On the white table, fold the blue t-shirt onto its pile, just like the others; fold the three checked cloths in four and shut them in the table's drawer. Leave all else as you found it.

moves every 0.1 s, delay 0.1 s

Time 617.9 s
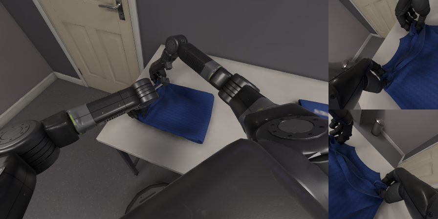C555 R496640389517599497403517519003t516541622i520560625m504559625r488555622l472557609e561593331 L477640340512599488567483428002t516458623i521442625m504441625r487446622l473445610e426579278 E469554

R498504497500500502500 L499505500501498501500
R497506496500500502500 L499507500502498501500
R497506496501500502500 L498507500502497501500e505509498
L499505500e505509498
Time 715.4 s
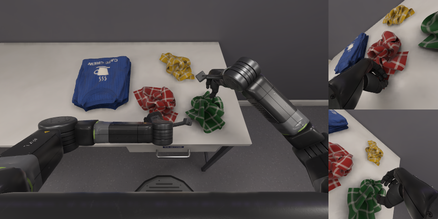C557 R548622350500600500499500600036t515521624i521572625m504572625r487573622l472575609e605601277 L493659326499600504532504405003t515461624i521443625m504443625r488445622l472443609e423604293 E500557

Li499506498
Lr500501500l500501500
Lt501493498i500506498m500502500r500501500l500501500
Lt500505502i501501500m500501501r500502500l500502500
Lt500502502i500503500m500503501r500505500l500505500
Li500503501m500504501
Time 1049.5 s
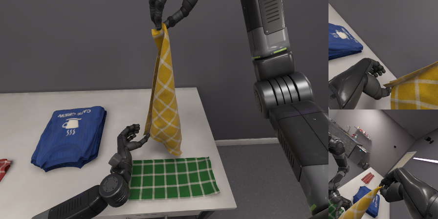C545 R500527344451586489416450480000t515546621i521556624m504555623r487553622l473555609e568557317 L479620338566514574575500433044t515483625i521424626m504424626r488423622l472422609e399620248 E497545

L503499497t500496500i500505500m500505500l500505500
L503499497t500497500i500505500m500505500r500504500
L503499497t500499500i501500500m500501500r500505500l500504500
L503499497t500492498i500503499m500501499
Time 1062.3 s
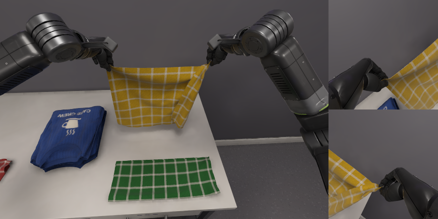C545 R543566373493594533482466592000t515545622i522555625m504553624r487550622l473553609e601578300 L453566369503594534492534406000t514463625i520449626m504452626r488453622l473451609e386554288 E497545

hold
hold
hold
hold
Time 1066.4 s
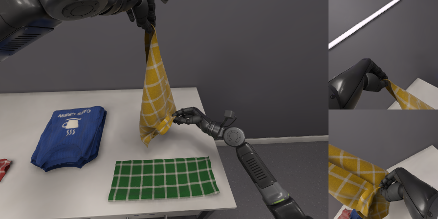C545 R512613350401514498498500600000t514545622i522555625m504553624r487550622l473553609e590625256 L492528349517582555477558422000t514463625i520449626m504452626r488453622l473451609e405535300 E497545

hold
hold
hold
R499499498 L499498498
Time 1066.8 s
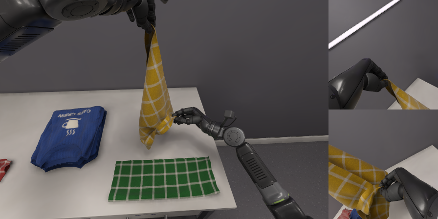C545 R512613350401514498498500600000t514545622i522555625m504553624r487550622l473553609e590625256 L492528349517582555476558422000t514463625i520449626m504452626r488453622l473451609e405535300 E497545

hold
hold
L499499498
hold
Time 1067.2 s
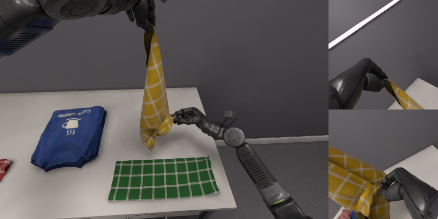C545 R512613350401514498498500600000t514545622i522555625m504553624r487550622l473553609e590625256 L492528348517582555476557422000t514463625i520449626m504452626r488453622l473451609e405535300 E497545

hold
Rm500499500
Rt502505498i499494498m500501500r500502500l500502501
Rt501496501i499500499m500503501r500506500l500505501
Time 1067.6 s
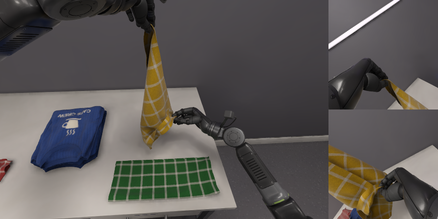C545 R512613350401514498498500600000t514545622i522555625m504553624r487550622l473553609e590625256 L492528348517582555476558422000t514463625i520449626m504452626r488453622l473451609e405535300 E497545

Rt501490502i500503500m500505501r500507500l500506500
Rt501490502i500504500r500507500l500505500
Rt501492502l500504500
Rt500495501i500504500m500503500r500504500l500505500
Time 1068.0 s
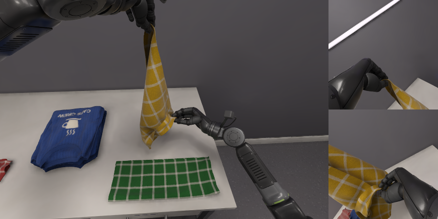C545 R512613350401514498498500600005t515537623i521557625m504558625r487557622l472559609e590625256 L492528348517582555476558422000t514463625i520449626m504452626r488453622l473451609e405535300 E497545

Rt500495500i500505500m500505500r500505500l500506500
Rt500497500
hold
Rt500497500i500503500m500503500r500503500l500503500
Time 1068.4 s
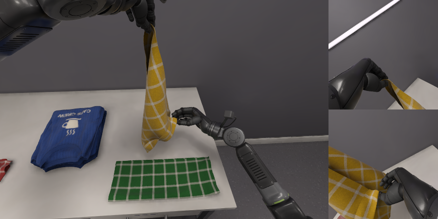C545 R512613350401514498498500600016t515531624i521563625m504562625r487563622l472565609e590625256 L492528348517582555476557422000t514463625i520449626m504452626r488453622l473451609e405535300 E497545

Rt500495500i500504500m500505500r500505500l500504500
Rr500504500
hold
Rt500497500i500503500m500502500r500502500l500503500
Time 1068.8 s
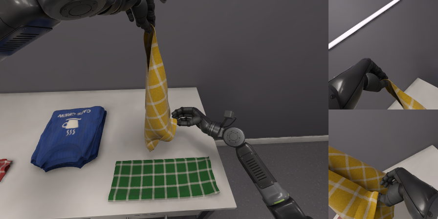C545 R512613350401514498498500600025t515527624i521567625m504567625r487568622l472569609e590625256 L492528348517582555476558422000t514463625i520449626m504452626r488453622l473451609e405535300 E497545

Rt500495500i500505500m500504500r500504500l500505500
Rt500496500r500504500
hold
Rt500497500i500502500m500503500r500503500l500503500
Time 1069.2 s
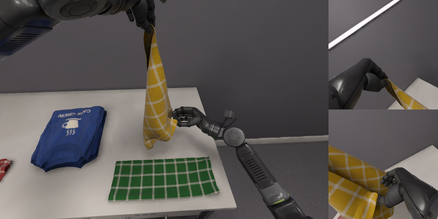C545 R512613350401514498498500600034t515523624i521571625m504571625r487571622l472574609e590625256 L492528348517582555476557422000t514463625i520449626m504452626r488453622l473451609e405535300 E497545

Rt500495500i500504500m500505500r500505500l500505500
Ri500504500
hold
hold
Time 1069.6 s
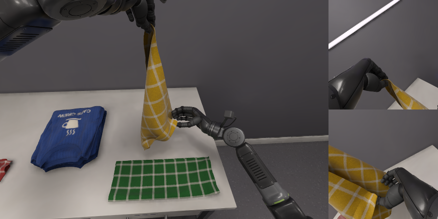C545 R512613350401514498498500600042t515518624i521575625m504576625r487576622l472578610e590625256 L492528348517582555476557422000t514463625i520449626m504452626r488453622l473451609e405535300 E497545

hold
R501499499
R508502498
R517505497
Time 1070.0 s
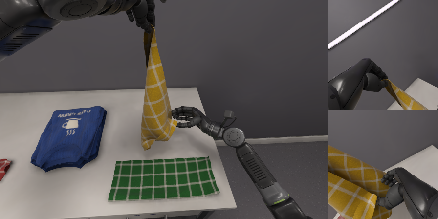C545 R512613350401514498498500600044t515517624i521576625m504576625r487577622l472579609e590625256 L492528348517582555476557422000t514463625i520449626m504452626r488453622l473451609e405535300 E497545

R522508496
R523508496
R522508496
R522507497
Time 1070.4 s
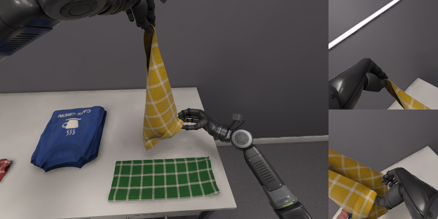C545 R519616349401514498498500600044t515517624i521576625m504576625r487577622l472579609e593625253 L492528348517582555476558422000t514463625i520449626m504452626r488453622l473451609e405535300 E497545

R522508497
R522508497
R522508497
R520507496
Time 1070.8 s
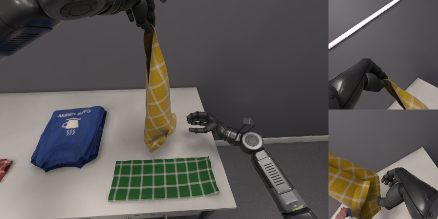C545 R529619348401514499499500600044t515517624i521576625m504576625r487577622l472579609e595624249 L492528348517582555476557422000t514463625i520449626m504452626r488453622l473451609e405535300 E497545

R513504497
hold
hold
R499499500
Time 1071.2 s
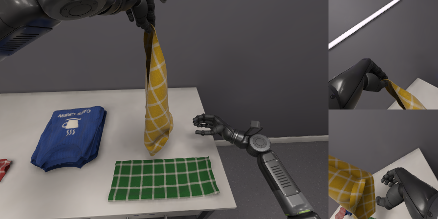C545 R534621347401514498498500600044t515517624i521576625m504576625r487577622l472579609e596624247 L492528348517582555476557422000t514463625i520449626m504452626r488453622l473451609e405535300 E497545

hold
hold
hold
hold
